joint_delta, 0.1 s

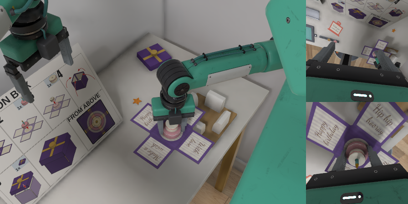R joints 16 54 -40 129 51 -96 106, 387 -278 108, 0 1 -100, -79 -61 -1, 52. L joints 101 7 -89 83 -80 94 -104, 572 -77 410, 0 0 -100, 0 -100 0, 110. Torso joints 756. Base. Camera 146 205 885, 34 -54 -77, -86 -51 -2

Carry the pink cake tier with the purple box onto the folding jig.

R447600536509541579468498 L500501500500500500499500 B500500500
